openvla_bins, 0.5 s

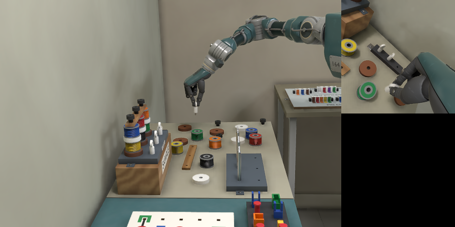R 95 -42 1724, 5 96 29, -100 5 -2, 0, tips 15 37 125, 17 51 125, 6 44 66, -10 42 58, -21 41 53. Base. Camera 620, -6 -95 -30

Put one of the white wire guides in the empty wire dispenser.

149 135 82 128 131 129 0 128 128 128 128 128 128 128 128 128 128 128 128 128 128 128 128 128 128
